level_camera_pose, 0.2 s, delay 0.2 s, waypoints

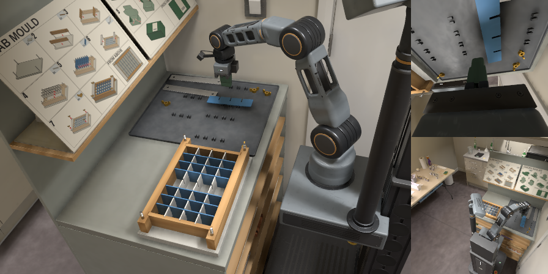R -8 834 1223, 0 100 0, 34 0 94, 0. Base. Camera 968, -7 67 74, 99 10 0
R498708556500600500534500594000 B500500500

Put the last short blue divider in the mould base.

R500727564500600500535500594051
